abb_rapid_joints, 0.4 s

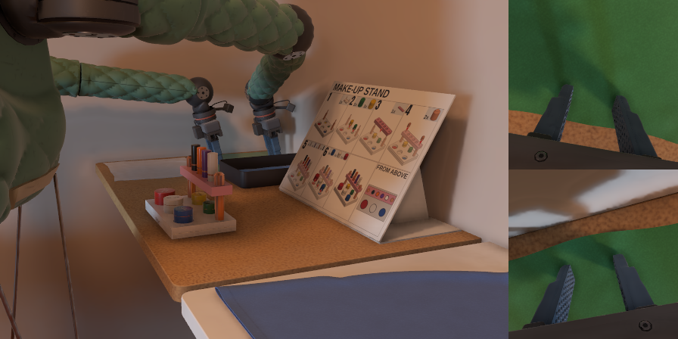R joints 87 24 -112 49 -93 68 -94, 1067 -323 15, 14 -21 -97, -84 -55 0, 43. L joints 76 5 -88 58 78 -67 -4, 964 -164 15, 14 -22 -97, -84 -55 0, 43. Torso joints 682. Base. Camera -648 -635 354, 95 21 -22, 22 -98 0
T_ROB_R: MoveAbsJ [86.6,24.0,-111.7,49.1,-92.9,68.1,-94.0], vmax, fine, tool0;
T_ROB_R: g_MoveTo 42.9;
T_ROB_L: MoveAbsJ [75.6,5.4,-88.0,57.8,78.0,-67.3,-4.1], vmax, fine, tool0;
T_ROB_L: g_MoveTo 43.2;
Set_torso [681.7];
Set_base [0.0,0.0,0.0];

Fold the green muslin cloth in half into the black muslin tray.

T_ROB_R: MoveAbsJ [86.3,23.8,-111.7,48.5,-92.8,68.0,-94.4], vmax, fine, tool0;
T_ROB_R: g_MoveTo 37.9;
T_ROB_L: MoveAbsJ [75.4,5.2,-88.1,57.3,78.0,-67.2,-4.4], vmax, fine, tool0;
T_ROB_L: g_MoveTo 38.2;
